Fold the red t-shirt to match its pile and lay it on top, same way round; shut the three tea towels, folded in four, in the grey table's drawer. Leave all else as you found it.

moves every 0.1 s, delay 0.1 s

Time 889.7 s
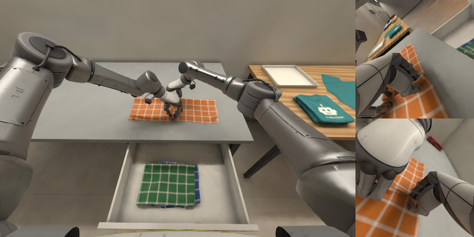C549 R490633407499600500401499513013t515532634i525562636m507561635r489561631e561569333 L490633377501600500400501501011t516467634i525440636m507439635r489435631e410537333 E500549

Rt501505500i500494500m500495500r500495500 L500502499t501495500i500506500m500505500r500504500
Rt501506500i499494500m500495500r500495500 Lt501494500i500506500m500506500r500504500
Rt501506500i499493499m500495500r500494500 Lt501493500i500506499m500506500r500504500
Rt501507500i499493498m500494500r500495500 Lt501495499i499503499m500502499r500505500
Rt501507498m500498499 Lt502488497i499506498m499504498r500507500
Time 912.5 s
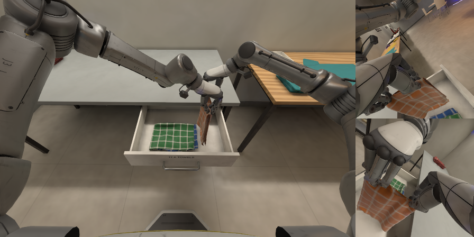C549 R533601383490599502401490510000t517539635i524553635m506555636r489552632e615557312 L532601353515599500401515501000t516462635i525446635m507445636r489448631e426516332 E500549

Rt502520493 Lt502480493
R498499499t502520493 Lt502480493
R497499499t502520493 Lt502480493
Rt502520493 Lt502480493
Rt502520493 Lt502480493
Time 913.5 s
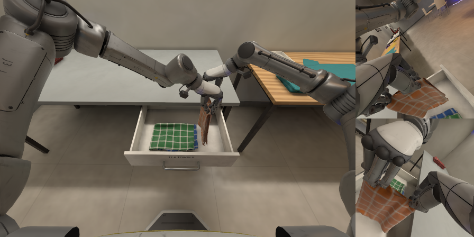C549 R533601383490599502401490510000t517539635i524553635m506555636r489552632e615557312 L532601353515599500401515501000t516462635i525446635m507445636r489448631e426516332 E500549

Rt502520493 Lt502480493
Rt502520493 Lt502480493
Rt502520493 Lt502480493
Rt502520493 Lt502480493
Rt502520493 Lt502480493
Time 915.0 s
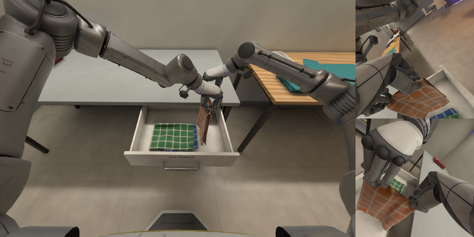C549 R533601383490599502401490510000t517539635i524553635m506555636r489552632e615557312 L532601353515599500401515501000t516462635i525446635m507445636r489448631e426516332 E500549

Rt502520493 Lt502480493
Rt502520493 Lt502480493
Rt502520493 Lt502480493
Rt502520493 Lt502480493
Rt502520493 Lt502480493
Rt502520493 Lt502480493
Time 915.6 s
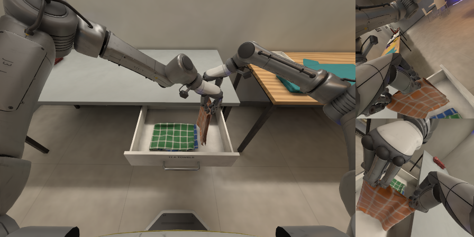C549 R533601383490599502401490510000t517539635i524553635m506555636r489552632e615557312 L532601353515599500401515501000t516462635i525446635m507445636r489448631e426516332 E500549

Rt502520493 Lt502480493
Rt502520493 Lt502480493
Rt502520493 Lt502480493
Rt502520493 Lt502480493
Rt502520493 Lt502480493
Rt502520493 Lt502480493
Rt502520493 L499500499t502480493
Rt502520493 L499501499t502480493
R499500499t502520493 L499503499t502480493
R499501499t502520493 L499505499t502480493
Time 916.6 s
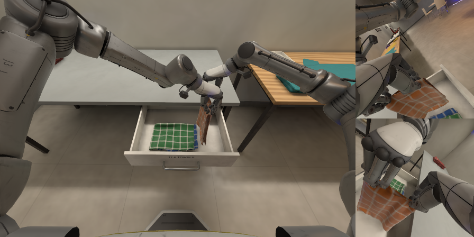C549 R533601383490599502401490510000t517539635i524553635m506555636r489552632e615557312 L532602353515599500401515501000t516462635i525446635m507445636r489448631e426516332 E500549

R499501499t502520493 L499506499t502480493
R499500499t502520493 L499505499t502480493
R499500499t502520493 L499503498t502480493
Rt502520493 Lt502480493
Rt502520493 Lt502480493
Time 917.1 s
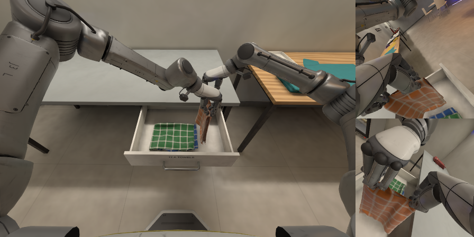C549 R533602383490599502401490510000t517539635i524553635m506555636r489552632e615558312 L532604353515599500401515501000t516462635i525446635m507445636r489448631e427518333 E500549

Rt502520493 Lt502480493
Rt502520493 Lt502480493
R496499499t502520493 L496500499t502480493
R479501499499500499500t502520493 L479502499t502480493
R459505499499500498500t502520493 L459505499t502480493
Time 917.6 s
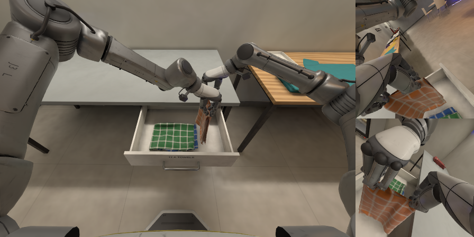C549 R529603383490599501401490510000t517539635i524553635m506555636r489552632e612558314 L529605353515599500401515501000t516462635i525446635m507445636r489448631e423519333 E500549

R448510499500500497500t502520493 L448510499499500499500t502480493
R447514499t502520493e467508520 L447515499t502480493
R450519499500500498500t502520493e465509519 L450520498500500499500t502480493
R453524499t502520493e464512517 L453524498t502480493
R454528498501500498500t502520493 L455528498t502480493
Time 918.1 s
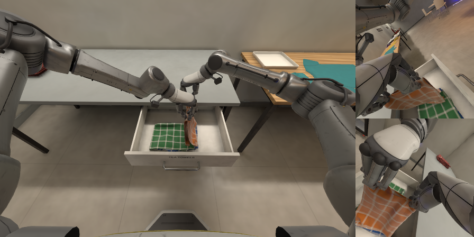C549 R506610383494600500401494510000t517539635i524553635m506555636r489552632e600561322 L506613353517599500401517501000t516462635i525446635m507445636r489448631e404524329 E500549

R456530499t502520493 L456531499499500500500t502480493
R458534498501500498500t502520493 L458535499t502480493
R459537499t502520493 L459537499t502480493
R461538499501500498500t502520493 L462538499500500499500t502480493
R464540499t502520493 L464539499t502480493
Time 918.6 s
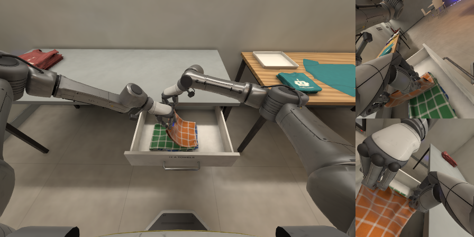C549 R481631383498600500401498510000t517539635i524553635m506555636r489552632e576573329 L481633354518598500402518501000t516462635i525446635m507445636r489448631e383543320 E500549

R466540499501500498500t502520493 L465541499t502480493
R467540499t502520493e457518499 L467541498500500500500t502480493
R470538499501500499500t502520493e457515498 L470538499t502480493
R473534499501500498500t502520493 L473534499t502480493
R478527498501500498500t502520493 L478528499500499500500t502480493i497512495
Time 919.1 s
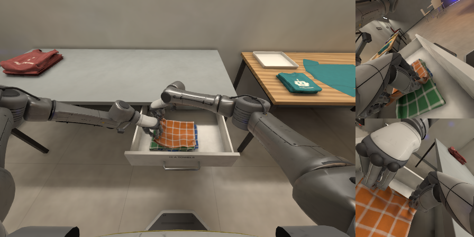C549 R464652384502600499400502510000t517539635i524553635m506555636r489552632e554582329 L464654354519598500402519501000t516462635i525446635m507445636r489448631e375560313 E500549

R483521498501500498500t502520493 L483521498500499499500t502480493
R489514499t502520493 L488513499t502480493
R492507499501500499500t502520493 L492507499t502480493
R497502499t502520493 L496503499t502480493
R499499499500500499500t502520493 Lt502480493
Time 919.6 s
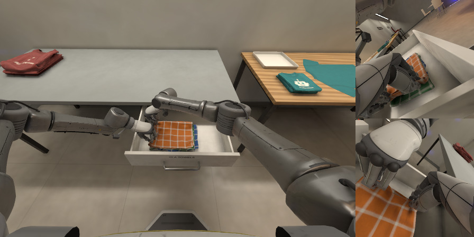C549 R458660383504600500401504509000t517539635i524553635m506555636r489552632e544585327 L458661354520598500402520501000t516462635i525446636m507445636r489448631e373566309 E500549

Rt502520493 Lt502480493
R501498499t502520493 Lt502480493
Rt502520493 Lt502480493
Rt502520493 Lt502480493
R502499499t502520493 Lt502480493
R503499499t502520493 L503498499t502480493
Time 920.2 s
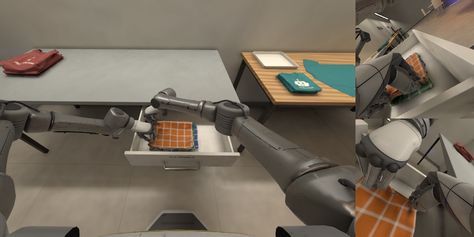C549 R458660384505600499401505510000t517539635i524553635m506555636r489552632e543584327 L458661354520598500402520501000t516462635i525446636m507445636r489448631e373566309 E500549

Rt502520493 Lt502480493
R502498499t502520493 Lt502480493
Rt502520493 Lt502480493
Rt502520493 Lt502480493
Rt502520493 L500500498t502480493
R500499499t502520493 L499500498500500502500t502480493
R498501499501500501500t502520493 L499501499500500504500t502480493
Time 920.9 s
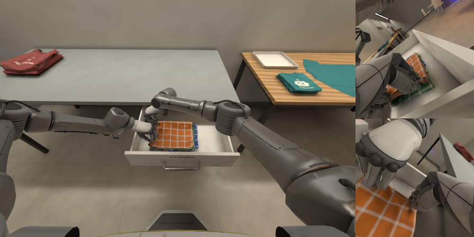C549 R459660384505600499401505510000t517539635i524553635m506555636r489552632e543584327 L458661354519598500402519501000t516462635i525446636m507445636r489448631e373565310 E500549

R497502499t502520493 L499502499500500505500t502480493
R498502498500500501500t502520493 L498502499500500506500t502480493
R498501498500500501500t502520493 L498501499500501505500t502480493
R499501499t502520493 L499500499500500503500t502480493
R500500499t502520493 L500499499500500502500t502480493
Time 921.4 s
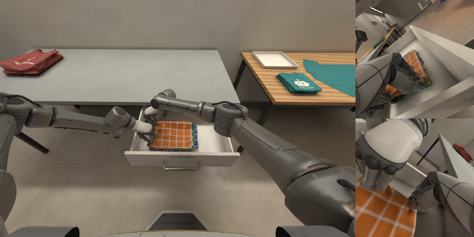C549 R457661384503600500401503510000t517539635i524553635m506555636r489552632e542586326 L456663354511599500401511501000t516462635i525446636m507445636r489448631e376562313 E500549

Rt502520493 Lt502480493
Rt502520493 Lt502480493
Rt502520493 Lt502480493
Rt502518494i499490496m500494497r500501500 L501499498500500501500t502482494i498510496m499505497r500499500
R500499498t500508497i501501500m501503499r500509501 L501500498500500503500t500492497i500500499m500496499r500491501
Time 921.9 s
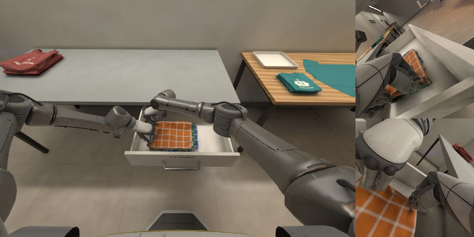C549 R457662384503600500401503510000t517539635i524553635m506555636r489552632e542586326 L456663354510600500400510501000t516462635i525446636m507445636r489448631e376561313 E500549

R500500498500500501500t499493499i501516501m501513499r500523502 L501500499500500504500t499507499i501483502m500486500r500485501
R500501499t498486499i501523500m500518499r500523500 L500500500t498514499i499478500m500481500r500482500
Rt497484501i500521499m500516500 L499500500t497516500i500480500m500483500r500489499
R499499498t499491500i500511499m500510500r500506498 L499500499t499509501i499491499m500491500r500489499
Lr500493500
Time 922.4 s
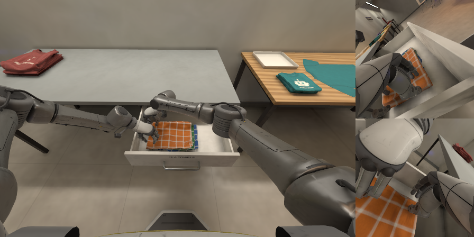C549 R456662384503600500401503510034t514525634i525576636m507574635r489577632e541586326 L456663354506600500400506501034t514475634i525424636m507424635r489429631e377559315 E500549

L500499499
R501498499
R500498499 L499499500
hold
R500499498
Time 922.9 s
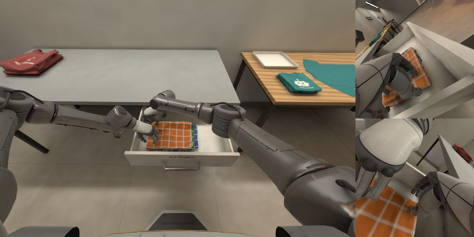C549 R456662384503600500401503510037t514524634i525577635m507577635r488578631e540586326 L455663354506600500400506501037t514476635i525423636m507423635r488423631e377559314 E500549

R500499498 L500499499
R500499498
L500499499
R500498499
hold
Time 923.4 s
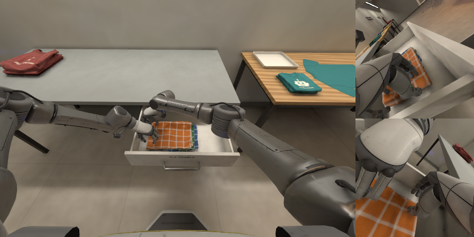C549 R455662384503600500401503510037t514524634i525577635m507577635r488578631e540586326 L455663354506600500400506501037t514476635i525423636m507423635r488423631e377559314 E500549

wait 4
R501499497
hold
hold
hold
R501494499 L500494499
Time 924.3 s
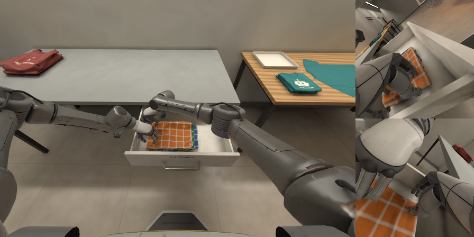C549 R455662384503600500401503510037t514524634i525577635m507577635r488578631e540586326 L455663354506600500400506501037t514476635i525423636m507423635r488423631e377559314 E500549

R502488499 L501488499
R502482498 L501482499
R502478498500500501500 L502478499
R501476499 L501476499
R502476499500500501500 L501475499
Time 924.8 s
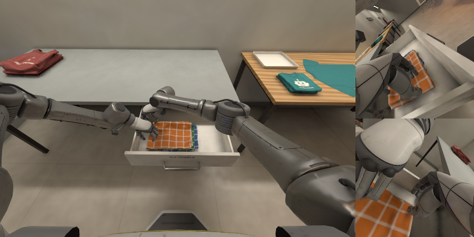C549 R455654384502600500401502510037t514524634i525577635m507577635r488578631e544583328 L455654354506600500400506501037t514476635i525423636m507423635r488423631e375552314 E500549

R501476498e507487505 L501475499
R502477498500500501500 L501476499
R502476499 L501476499
R502477499500500501500 L502477499
R502481499 L501481499
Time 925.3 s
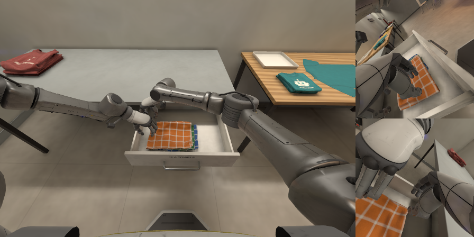C549 R456642384500600500400500510037t514524634i525577635m507577635r488578631e549577330 L455642354506600500400506501037t514476635i525423636m507423635r488423631e374542313 E500549

R501486499 L501486499
R501492499 L501491500
hold
L501499499
hold
R502497499 L501497499
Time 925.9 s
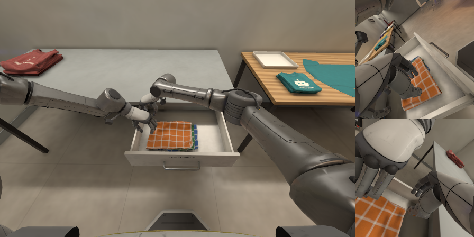C549 R456638383500600500400500510037t514524634i525577635m507577635r488578631e550575331 L455638354506600500400506501037t514476635i525423636m507423635r488423631e374539313 E500549

R506489498500502501500 L500488499500498500500
R511480498500504502500 L499477500500497499500
R517471497501505503500 L498466500500495498500
R522467495501506504500 L497461500500493497500
R525473493501509504500e537494499 L496465499501493497500
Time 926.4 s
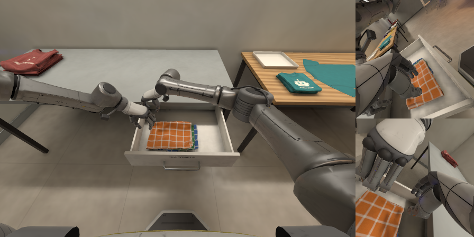C549 R462627383496600502402496517037t514524634i525577635m507577635r488578631e562572332 L454625354509600501401509494037t514476635i525423636m507423635r488423631e370531308 E500549

R525484492501511505500e538502494 L494474499501493497500
R525491489502513506500e539509490 L491481499500493497500
R526494486502514506500 L488484499500494498500
R527496482502514506500 L487486497500494498500
R527496479502514506500 L486487497500494498500
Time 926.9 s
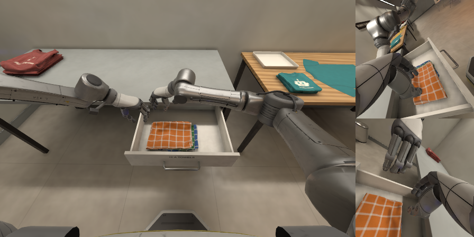C549 R475621377487599508409485539037t514524634i525577635m507577635r488578631e584577325 L449615354513599503403514482037t514476635i525423636m507423635r488423631e363526299 E500549

R525497477503514506500 L485489497501493497500
R524498476503514506500 L484491498501493497500
R522499475503514506500 L484492498500494498500
R520500474503514506500 L486492498500494498500
R517501474503514505500 L488493497501494498500
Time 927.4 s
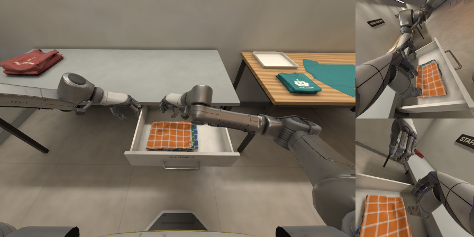C549 R485620366480597517423474558037t514524634i525577635m507577635r488578631e596590314 L441611354517598505406518472037t514476635i525423636m507423635r488423631e357525291 E500549

R515501473504514504500 L488495497501494498500
R513502471505514504500 L489495497501495498500
R512504469506514504500 L490495497501495498500
R512505467506514503500 L491495498501495498500
R511506465506514503500 L491495498501496499500
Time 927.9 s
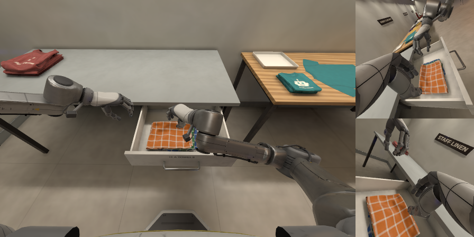C549 R493620351478592532445461574037t514524634i525577635m507577635r489578631e599613293 L434608353521597509411523461037t514476635i525423636m507423635r488423631e352526282 E500549

R510508464506514503500e490535460 L492496497501496499500
R509509463506515503500e488533458 L492496496501495498500
R508509462506515503500e485531456 L492496497501495498500
R507510462506514503500e484529454 L492497497501495499500
R505511463506514503500e483526453 L493498497501496499500
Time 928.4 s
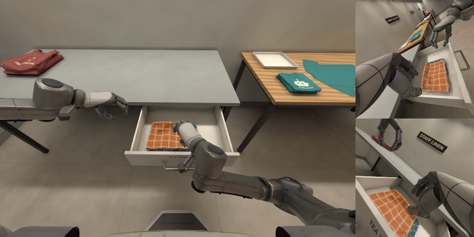C549 R498624334482587546466450580037t514524634i525577635m507577635r489578631e594628275 L430606352522597512414526455037t514476635i525423636m507423635r488423631e349526276 E500549

R503513464506514503500e482523453 L493498497501496498500
R501516462507513502500e485518452 L492498497500496498500
R501519461507512501500e489513453 L493499497500497499500
R500525460508511501500e494508454 L494499498501497499500
R500532461508510501500e497505457 L494499498501497499500
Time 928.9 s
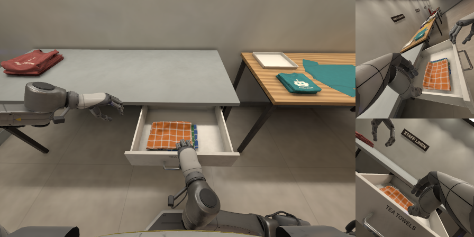C549 R500632314491578562490438577037t514524634i525577635m507577635r489578631e587639245 L426606351524596515419529449037t514476635i525423636m507423635r488423631e347527270 E500549

R499537467508509500500e497504466 L495499497501497500500
R499538477508508500500e495503477 L497499498501498500500
R499540490506506500500e495502489 L499499499
R499540500503504500500e496501498
R499534506e496501504
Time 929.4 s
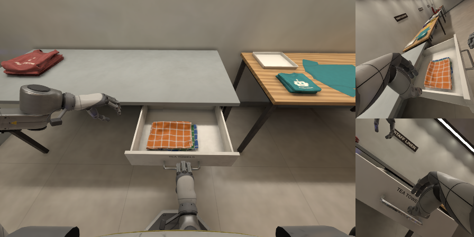C549 R499652305500569572500428569037t514524634i525577635m507577635r489578631e585640235 L424606351524596517420530447037t514476635i525423636m507423635r488423631e346528268 E500549

R500525508500501500500
R501513505
R501504501
hold
hold
hold
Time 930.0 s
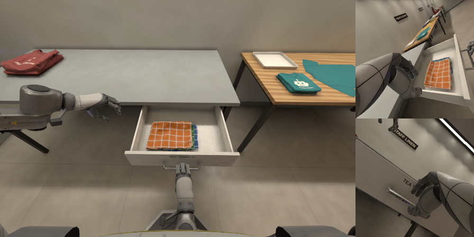C549 R499659307500569572500428569037t514524634i525577635m507577635r489578631e585640236 L424606351524596517420530447037t514476635i525423636m507423635r488423631e346528268 E500549

hold
R500500500
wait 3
R501501501
R501503503
R501506506
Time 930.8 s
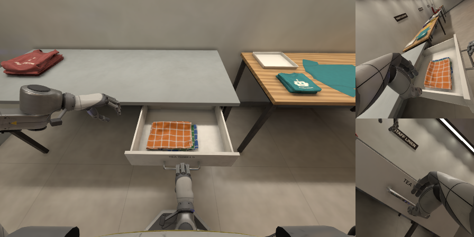C549 R499659308500569572500428569037t514524634i525577635m507577635r489578631e584640236 L424606351524596517420530447037t514476635i525423636m507423635r488423631e346528268 E500549

R501508508
R500508508
R500507508
R501506506
R501504504
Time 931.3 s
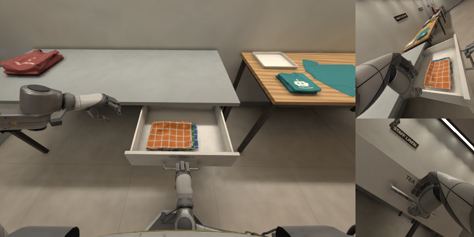C549 R499664312500569572500428569037t514524634i525577635m507577635r489578631e584641239 L424606351524596517420530447037t514476635i525423636m507423635r488423631e346528268 E500549

hold
R500500500
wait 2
Rt500501500i500499500m500498500r500499500
Rt501504500i500495500m500495500r500496500
Rr500496500
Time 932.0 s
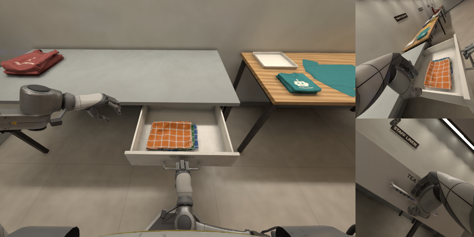C549 R499665313500569572500428569036t514524634i525577635m507577635r489578631e584641239 L424606351524596517420530447037t514476635i525423636m507423635r488423631e346528268 E500549

Rt501504500i500495500m500495500r500496500
Ri500495500m500495500r500496500
Rt500502501i500495500m500495500r500496500
Rt500503501i500495500m500495500r500496500
Rt501504500i500495500m500495500r500496500
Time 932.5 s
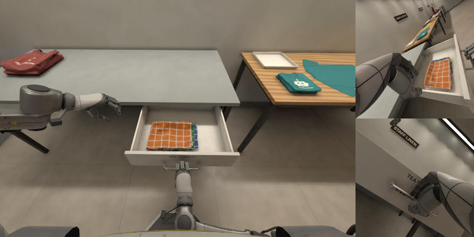C549 R499665313500569572500428569022t515530634i525568635m507568635r489570631e584641239 L424606351524596517420530447037t514476635i525423636m507423635r488423631e346528268 E500549

Rt501506500i500495500m500495500r500496500
Rt501505500i500495500m500497500r500496500
Rt501505500i499500500m500500499r500496500
R501500499t501505500i499501499r500496500
Rt501505500r500496500
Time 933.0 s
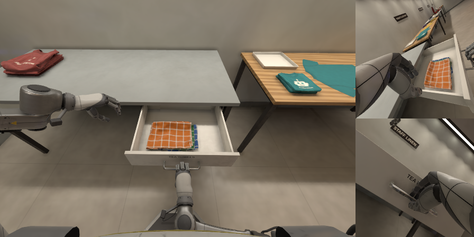C549 R499665313500569572500428569011t516537634i525565636m507565635r489564631e584641240 L424606351524596517420530447037t514476635i525423636m507423635r488423631e346528268 E500549

Rt500503500r500501500
Rt501509497i500493498m499497499r500498499
Rt502519492i499487496m499494498r500496498
Rt503526488i498484494m499491496r500495498
Rt503526488
Rt502526489m500492497
Rt502525489
Rt502525489i497485494
Rt502525489
Rt502525489
Rt502525489
Rt502525489
Rt502525489
Rt502525489
Rt502525489
Rt502525489
Rt501525489
Rt501525489
Rt501525489
Rt501525489
R501499500t503526489r500497499
R501499504t503526489
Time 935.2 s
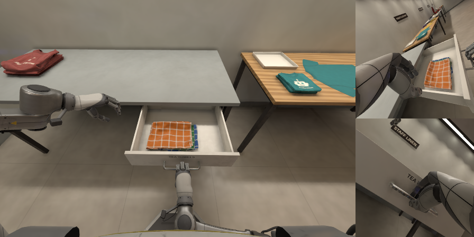C549 R499665313500569572500428569006t517541634i524563635m506563635r488563631e584641240 L424606351524596517420530447037t514476635i525423636m507423635r488423631e346528268 E500549

R501499509t503526489m500493497
R501500516t503526488
R501500521t503527488
R501499523t503526488
R501499523t503526488
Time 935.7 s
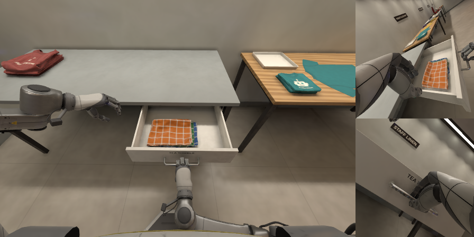C549 R499665321500570572500428570006t517540634i524563635m507563635r488563631e583641244 L424606351524596517420530447037t514476635i525423636m507423635r488423631e346528268 E500549

R501500523t503527488
R501499523t503527489
R501499524t503526489
R500500524t503527488
R500500523t503527488
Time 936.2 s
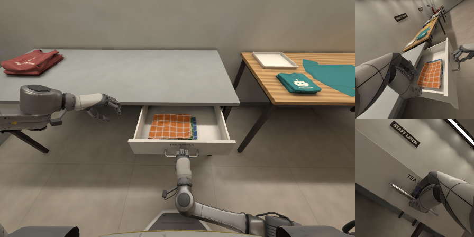C549 R499665333501569572500428569006t517540634i524562635m507563635r488563631e581640251 L424606351524596517420530447037t514476635i525423636m507423635r488423631e346528268 E500549

R500499523t503527488
R500499523t503527488
R500500523t503527488
R500500523t503527488
R500499523t503527488
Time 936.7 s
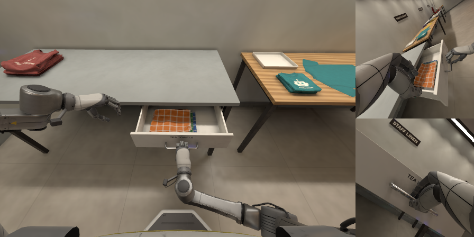C549 R499665345501569572500428569006t517540634i524562635m507563635r488563631e579639257 L424606351524596517420530447037t514476635i525423636m507423635r488423631e346528268 E500549

R500499523t503527488
R500500523t503527488
R499500523t503527488
R499500523t503527488
R499499523t503526489
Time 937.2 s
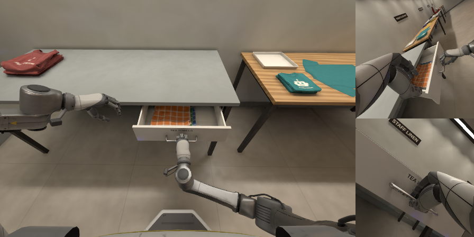C549 R499665356501569572500428569006t517540634i523562635m507563635r488563631e577638264 L424606351524596517420530447037t514476635i525423636m507423635r488423631e346528268 E500549

R499500523t503527488
R499500523t503527488
R499499523t503526488
R499499523t503526489
R499500523t503527489
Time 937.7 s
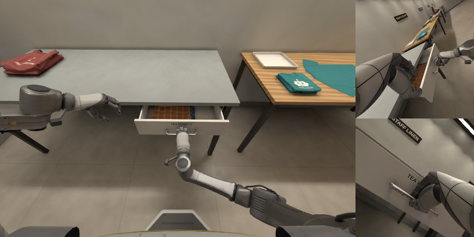C549 R500665368501569572500428569006t517540634i523562635m507563635r488563631e574636271 L424606351524596517420530447037t514476635i525423636m507423635r488423631e346528268 E500549

R499500523t503527489
R498499523t503527489
R498500522t503527488
R498500522t503527488
R498500522t503527488
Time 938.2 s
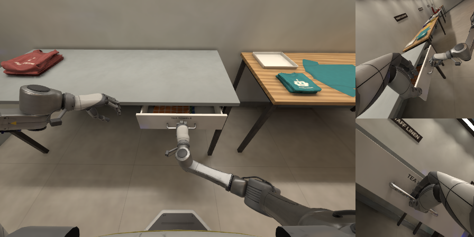C549 R500665380501569572500428569006t517540634i523562635m507563635r488563631e571634278 L424606351524596517420530447037t514476635i525423636m507423635r488423631e346528267 E500549

R498499522t503526488
R498499519t503526488
R498500514t503526488
R498500507t503527489
Rt503526489
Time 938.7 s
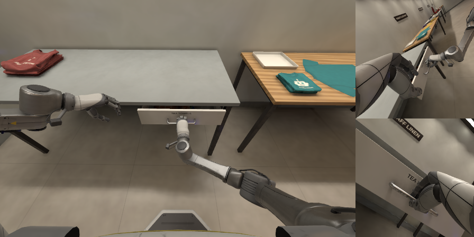C549 R500665388501569572500428569006t517540634i523562635m507563635r488563631e569632283 L424606351524596517420530447037t514476635i525423636m507423635r488423631e346528267 E500549

Rt503526489
Rt503526489
Rt503526489
R498500501t503526489
R498500504t503526489
R498499506t503527489
R498500507t503527489
R498500506t503527488
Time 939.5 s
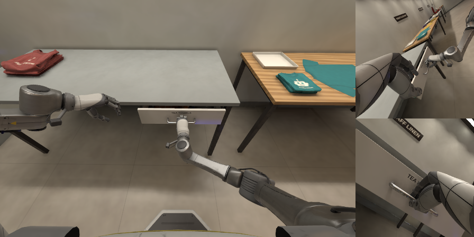C549 R500665389501569572500428569006t517540634i523562635m507563635r488563631e568631284 L424606351524596517420530447037t514476635i525423636m507423635r488423631e346528267 E500549

R498500506t503527488
R498500506t503526488
R498500506t503526488
R498500506t503526488
R498499506t503526489
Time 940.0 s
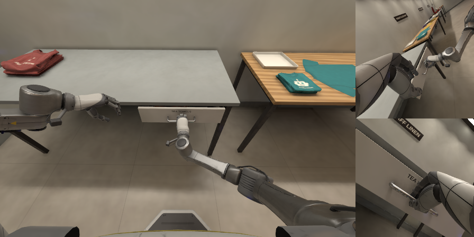C549 R500665392501569572500428569006t517540634i523562635m507563635r488563631e567630286 L424606351524596517420530447037t514476635i525423636m507423635r488423631e346528267 E500549

R498499505t503526489
R498500504t503526489
R498500504t503527489
R498500504t503527489
R498500504t503527489
